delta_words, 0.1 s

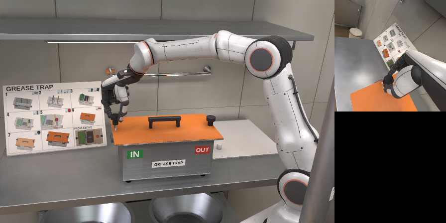R -171 516 1191, 0 100 0, -80 0 60, 17, tips 22 40 176, 22 93 178, 9 64 89, -15 61 79, -31 60 72. Base. Camera 761, 2 38 92, 100 -5 0

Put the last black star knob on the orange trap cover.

R down 6 tipaway 0 close 15t502513497i501489497m500500500r500500500l501499501 B500500500
